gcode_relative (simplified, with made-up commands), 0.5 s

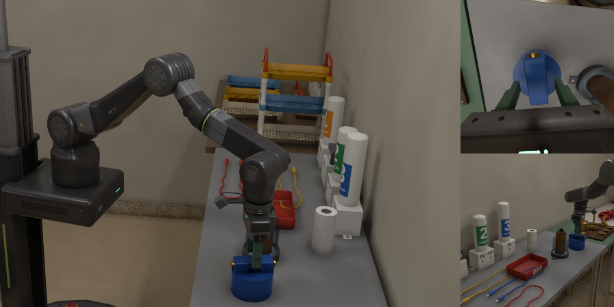R 688 -323 940, 1 0 -100, -37 93 0, 62. Camera 899 -1628 1743, -20 90 -38, 97 24 6

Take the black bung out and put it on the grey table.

G91 G1 X-16.3 Y39.6 Z50.2 A0.6 B-14.5 C-4.7 S53.6
